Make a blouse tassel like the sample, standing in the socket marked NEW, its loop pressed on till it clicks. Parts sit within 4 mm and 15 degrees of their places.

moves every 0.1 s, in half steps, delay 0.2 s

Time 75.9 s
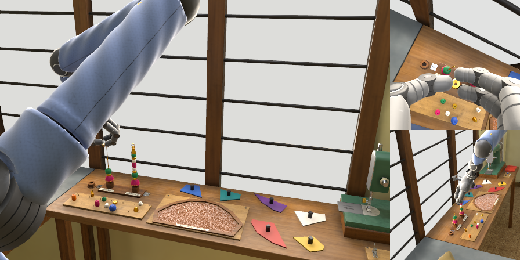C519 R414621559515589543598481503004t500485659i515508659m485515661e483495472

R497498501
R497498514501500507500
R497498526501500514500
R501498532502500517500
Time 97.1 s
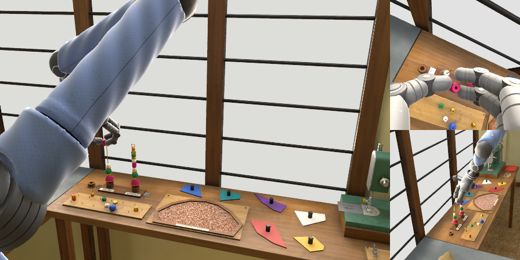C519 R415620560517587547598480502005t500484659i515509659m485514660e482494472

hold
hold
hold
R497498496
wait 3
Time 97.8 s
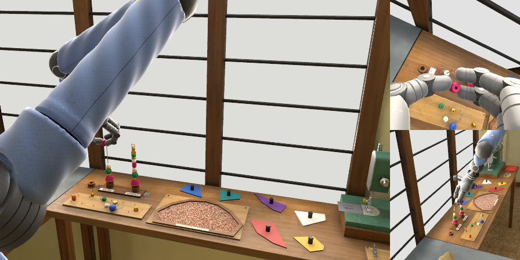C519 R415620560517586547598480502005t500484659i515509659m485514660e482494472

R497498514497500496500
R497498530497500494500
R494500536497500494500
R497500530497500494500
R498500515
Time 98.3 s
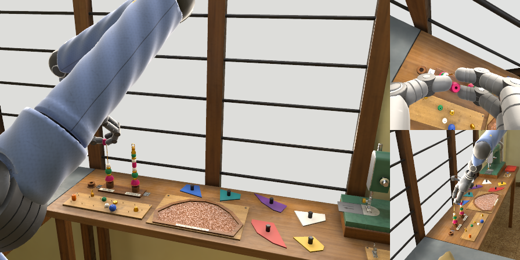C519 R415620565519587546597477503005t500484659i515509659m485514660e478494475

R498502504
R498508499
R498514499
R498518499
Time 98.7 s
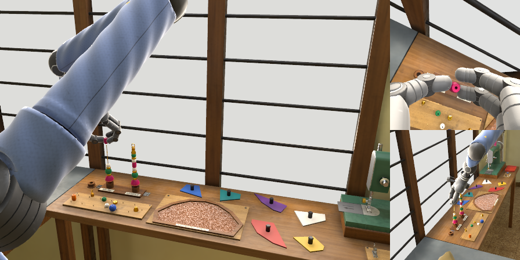C519 R415621568521587545597475503005t500484659i515509659m485514660e476495477

R496520498
R496530498e501518514
R499542497e500524521
R496556498e502534526
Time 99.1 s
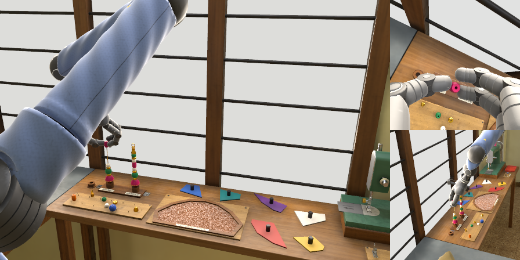C519 R415626568521587545597475503005t500484659i515509659m485514660e476498480

R496562498e501540528
R497552496
R498528499
R496512498
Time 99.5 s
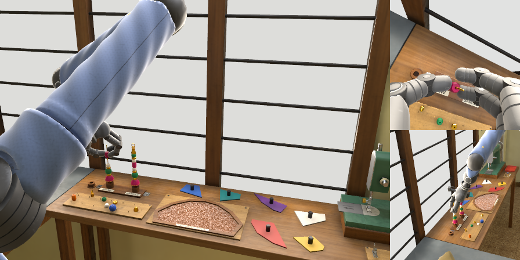C519 R415639568521587545597475503005t500484659i515509659m485514660e475504485

hold
hold
hold
hold
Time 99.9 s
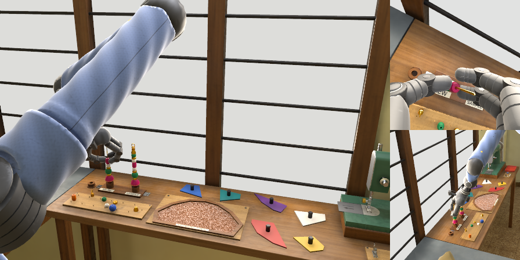C519 R415642568521587545597475503005t500484659i515509659m485514660e475506486

Rt500501500m500497499
Rm500499500
Rt500499500i500501500m500501500
Rt500498500i500503500m500502500
Rt500496499i500504500m500503499
Rt500496499i500505500m500504499
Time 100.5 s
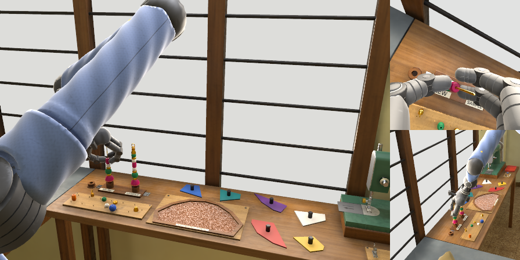C519 R415642568521587545597475503007t500483659i515510659m485515661e475506486

Ri500508501m500504500
Rm500503500
hold
Ri500502500
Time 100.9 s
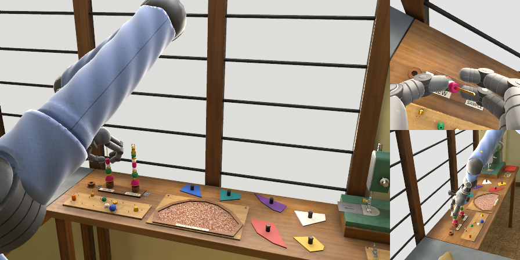C519 R415642568521587545597475503017t500479658i515517660m485519660e475506486

R498498495
R500496479
R500492459
R501490436500498500500
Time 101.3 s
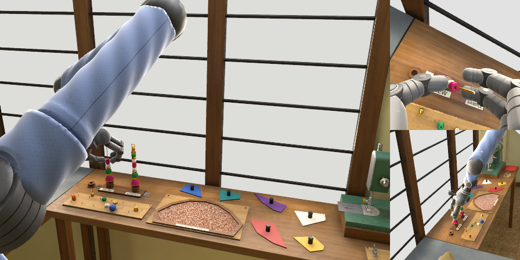C519 R415642566521587545597475503019t500478658i515520660m485520660e476505485

R501494419500496500500e525486475
R505502409499488502500e536490467
R506512410499480502500e554504464
R508524422499474502500
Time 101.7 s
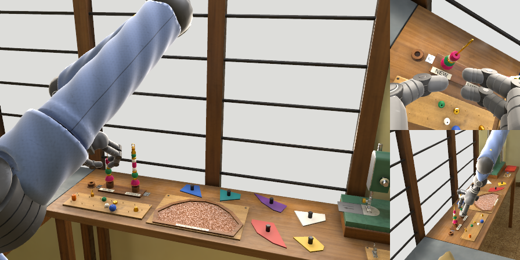C519 R415641553519587546597476506019t500478658i515520660m485520660e479503481

R509532439499470502500
R510534453499468502500e599570465
R509534464499466502500e610594462
R510536474498466504500e605592455
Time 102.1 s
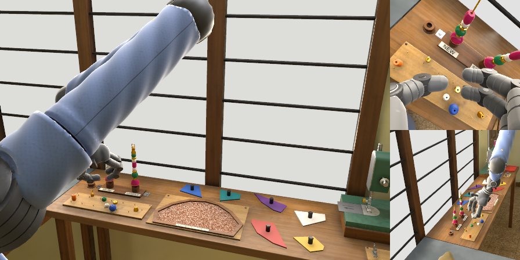C519 R417647536507587549593477528019t500478658i515520660m485520660e497509472

R509536480498468504500
R507534483501470503500
R505528487501474503500
R502514492501484503500
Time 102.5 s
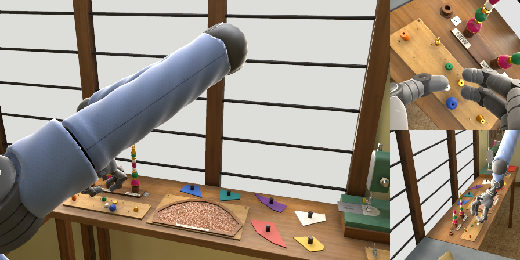C519 R419655532495588548585479548019t500478658i515520660m485520660e511522466

R499502497
R496498498
hold
R496500498
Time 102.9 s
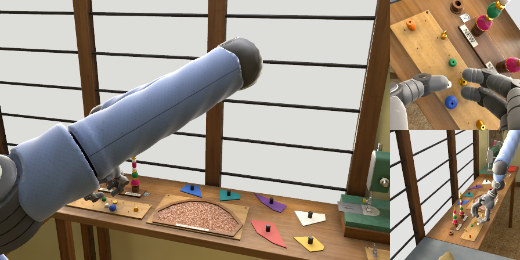C519 R420658531489587548581479556019t500478658i515520660m485520660e519530460

R495512497
R493524496498500499500
R493530496
R495530497500500500500
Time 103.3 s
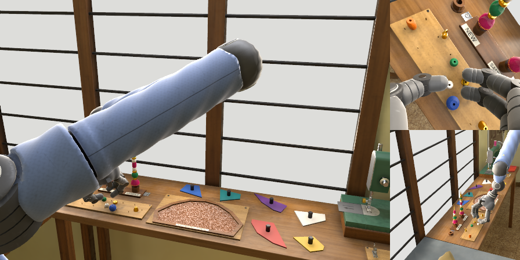C519 R419660530489587548581480556019t500478658i515520660m485520660e519531461

R496524498
R498514499e504512500
R498506499
hold
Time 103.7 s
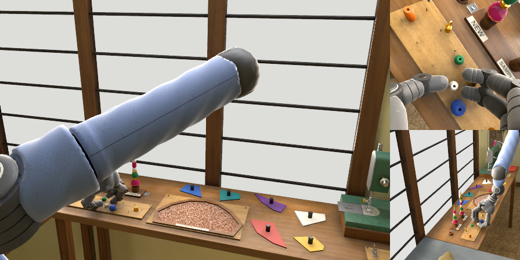C519 R419666530489588547581480556019t500478658i515520660m485520660e519535464

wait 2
Rt500505500i500495500m500495500
hold
Rt500505500i500495500m500495500
Rt500503501i500495500m500495500
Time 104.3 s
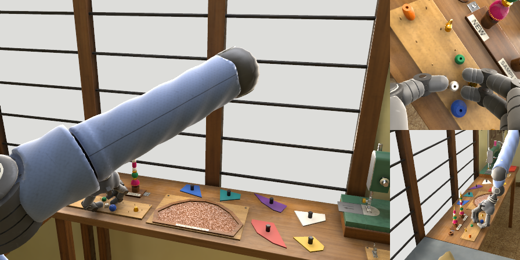C519 R419667530489587547581480556017t500480658i515519660m485519660e519535464

Rt500503501i500495500m500495500
Rt500498500i500495500m500500499
Ri500495500m500500499
Rt500502499i500500499m500498500
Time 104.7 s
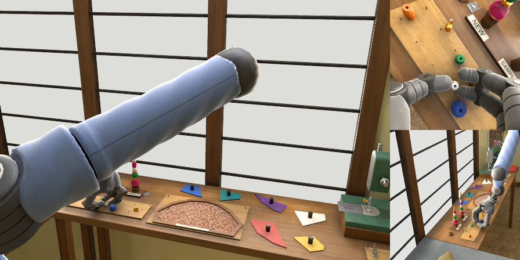C519 R419667530489587547581480556006t500484660i515511660m485514661e519535464

Rt500504498i500500499m500497499
Rt500504499m500497499
hold
hold
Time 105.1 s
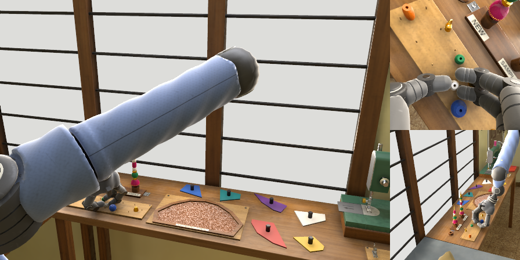C519 R419667530489588547581480556005t500484659i515509659m485514661e519535464

Rm500496498
hold
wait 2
R498488499500502500500
R498470499500504500500
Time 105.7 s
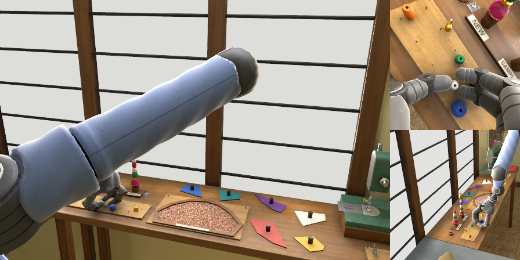C519 R419667530489588547581480556005t500484659i515509659m485514661e519535464

R496446503500510500500
R495424509500518500500
R493412517500524500500e461422501
R492408527498526499500e450416504
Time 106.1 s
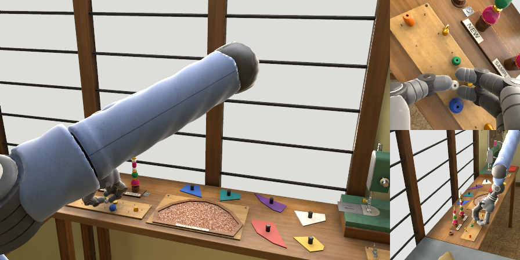C519 R419659531491587548584480551005t500484659i515509659m485514661e516527463

R490408538499528497500e445420509
R489410544499528497500e447430510
R488414551498528499500e444438510
R487418557500528500500e442444514
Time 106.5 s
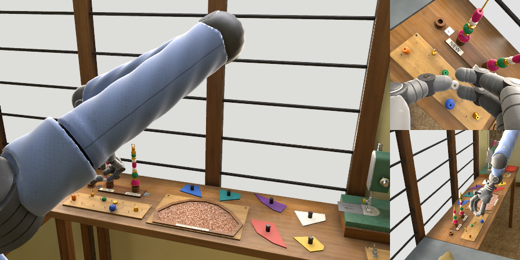C519 R418640538501587549592480534005t500484659i515509659m485514661e504510465

R486428563501528498500
R484442566501528498500
R485462560501524498500
R487482548501516498500
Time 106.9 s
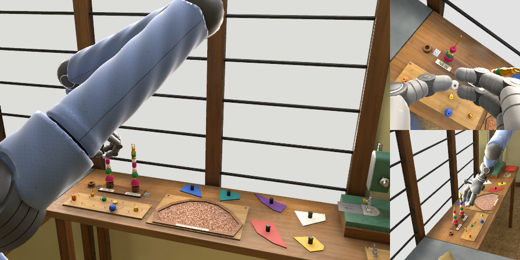C519 R416624551511588547597480514005t500484659i515509659m485514661e491499469

R491494529501510498500
R496498511
hold
hold
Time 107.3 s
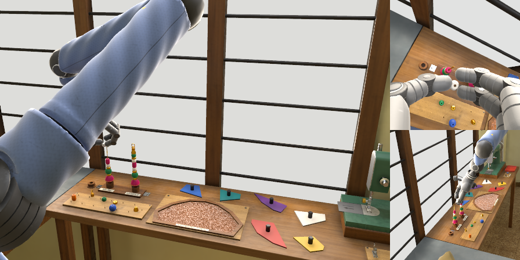C519 R415620560517588545598480503005t500484659i515509659m485514661e485498473

R498498512500500500500
R498498529497500501500e492506510
R497498535496500500500e489506512
R495496529
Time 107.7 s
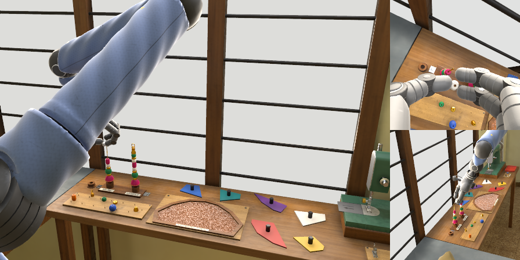C519 R414620562517588545598480503005t500484659i515509659m485514661e484498475

R496498516
R498502504500500500500
R499508497
R496516498
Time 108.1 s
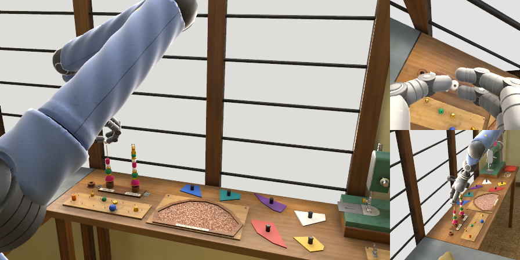C519 R414621567517589543598480503005t500484659i515509659m485514661e482499476

R496520500
R496522498
R498536499
R498548499
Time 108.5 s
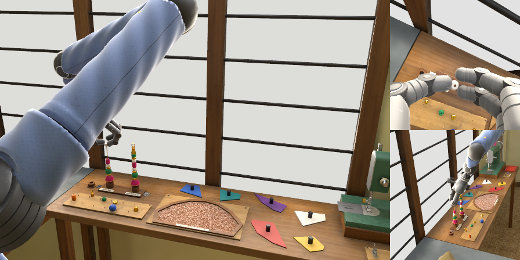C519 R414625567517589543598480503005t500484659i515509659m485514661e482502478

R498546499
R497534496
R497516496
hold
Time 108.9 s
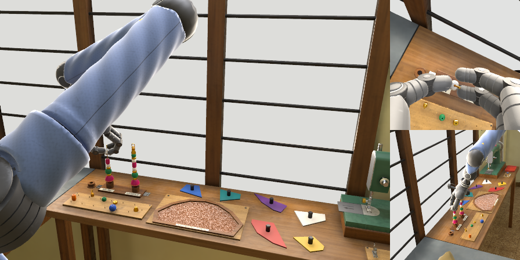C519 R414635567517589543598480503005t500484659i515509659m485514661e482508482

hold
hold
Rt500502499m500497499
Rt500501500m500499500
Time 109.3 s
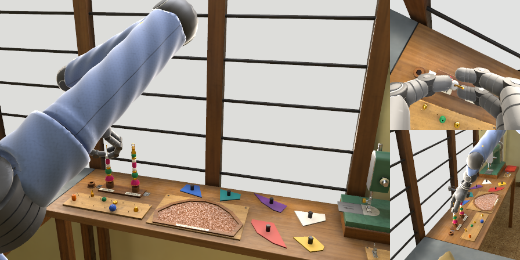C519 R414636567517589543598480503005t500484659i515509659m485514661e482508483

Rt500499500i500501500m500501500
Rt500497500i500503500m500502500
Rt500496500i500504500m500504500
Rt500495500i500509501m500506500
hold
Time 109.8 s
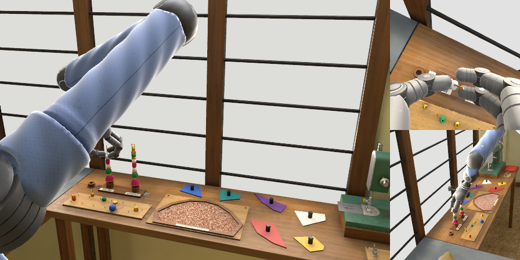C519 R414636567517589543598480503008t500482659i515511659m485515661e482508483

Rt500498499m500502499
hold
Ri500501500
R497496496
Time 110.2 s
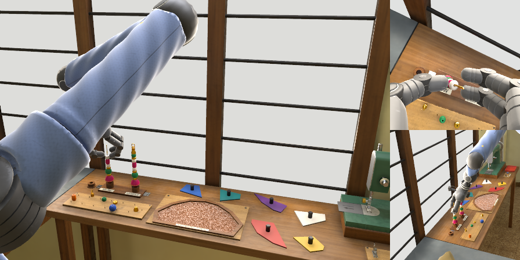C519 R414636567517589543598480503019t500478658i515519660m485520660e482508483

R499494477i500501500e507494492
R499490452e512486482
R502488426e522484473
R506488405500498500500e528484465
R511498397500496500500
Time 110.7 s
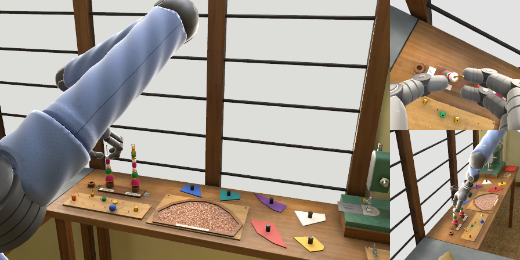C519 R415635560517588544598480503019t500478658i515520660m485520660e485505479

R519514399500494500500
R528540415502492501500
R535564437502490501500e557548483
R532580472503490499500e552566501
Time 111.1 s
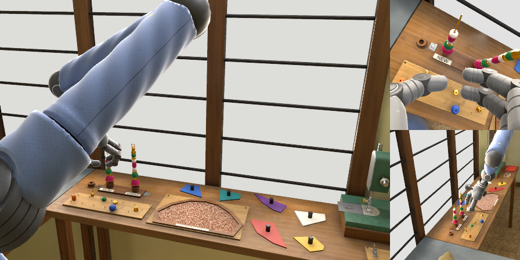C519 R417635541515588545598480506019t500478658i515520660m485520660e491503473

R527584501503490499500e548578508
R518570512502492501500e540568506
R512544511e531548501
R504518505
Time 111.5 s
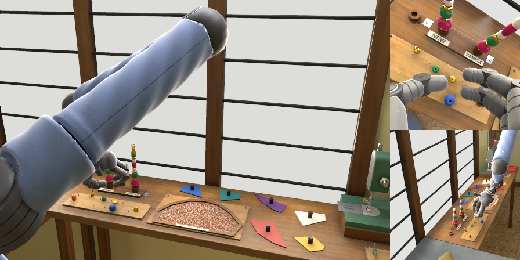C519 R425654534511587548597480513019t500478658i515520660m485520660e503519473

R499504502501498498500
hold
R498498499500500500500
R498500499
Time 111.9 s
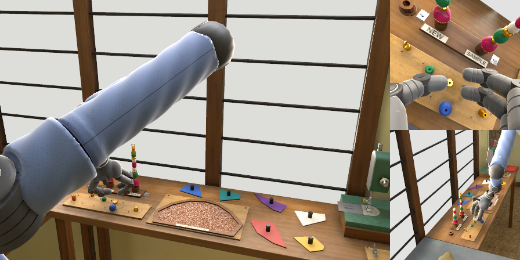C519 R426658536511587549597480515019t500478658i515520660m485520660e504521473

R496510500
R492524498502502501500e511544513
R494532499e523568513
R498534499e520560509
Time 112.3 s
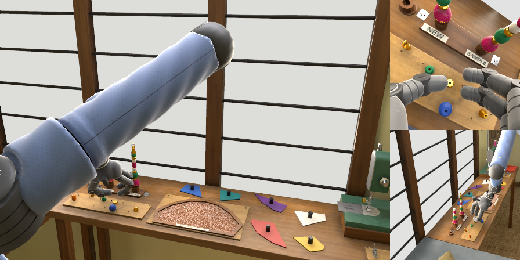C519 R426660536510587549597480515019t500478658i515520660m485520660e504525475

R498524499500500500500e511534506
R496514498e507522504
R496506498
hold
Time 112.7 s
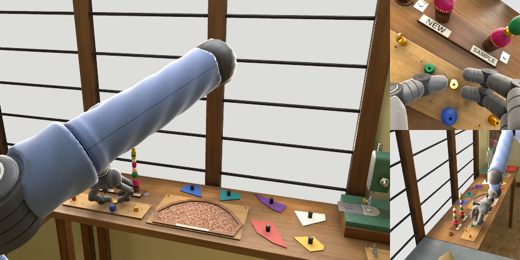C519 R426667536510587549597481514019t500478658i515520660m485520660e506533477

hold
R499498497t500505501i500495500m500496501
hold
Rt500505500i500495499m500495500
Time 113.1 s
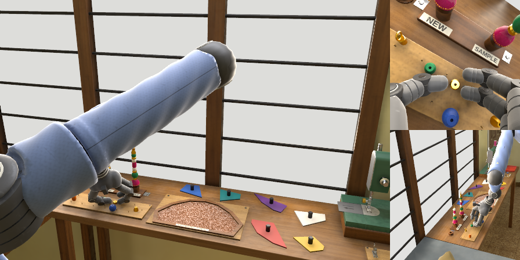C519 R426667536510587549597480514018t500479658i515519660m485519660e506533477

R496498498t500504500i500495500m500495500
Rt500503500i500495500m500495500
Rt500503500i500495500m500495500
Rt500499499i500495500m500500501
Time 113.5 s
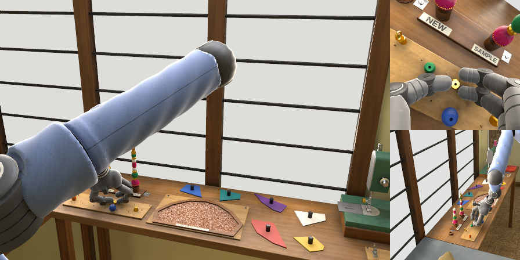C519 R426667536511587549597480514007t500484659i515513660m485516660e506533477

Rt500500499i500500499m500499500
Rt500502498i500500499m500498499
Rt500504498i500499499m500496499
hold
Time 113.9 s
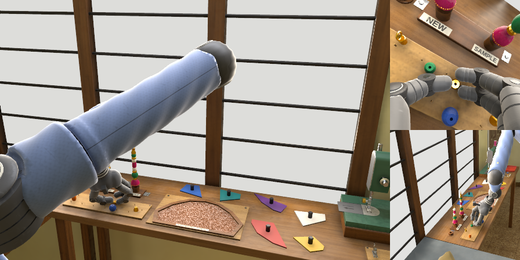C519 R426667536511587549597480514006t500484659i515510659m485516660e506533477

Rm500496499
hold
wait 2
R498496499
R498482499
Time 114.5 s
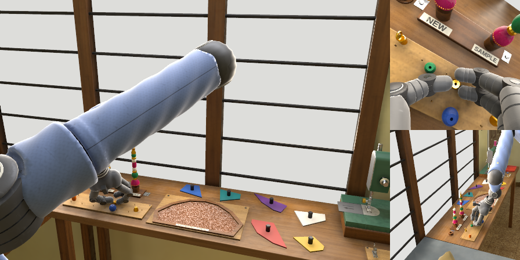C519 R426667536511587549597480514005t500485659i515508659m485516660e506533477

R498464499500502500500t500503499
R496438503500504500500t500501499i500501500m500496498
R491418509500504500500e495446477
R487408516500504500500e486436476
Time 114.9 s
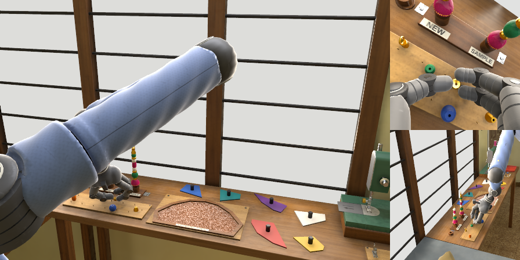C519 R426660536511587548597481513004t500485659i515508659m485516661e506528475

R485408524500506500500t500502499
R483408532500506500500
R481412535498506499500
R478414540499506497500e468450496
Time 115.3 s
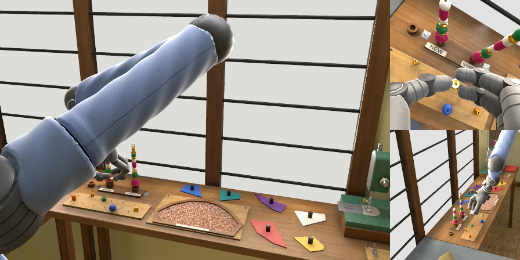C519 R423640541512587548598481509005t500485659i515509659m485515661e503515470

R474420547501506498500e466454500
R469432552e467468507
R468450553500504500500e465480517
R474470547500504500500
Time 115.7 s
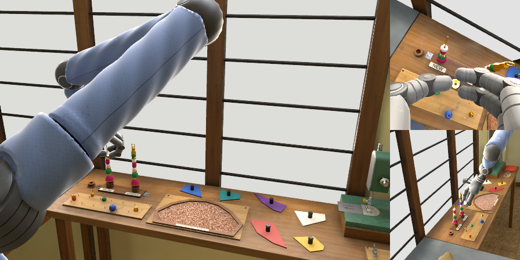C519 R418624551515587547598480505005t500485659i515509659m485515661e495505470

R481488535500504500500
R490498518
R495498504503500499500
hold
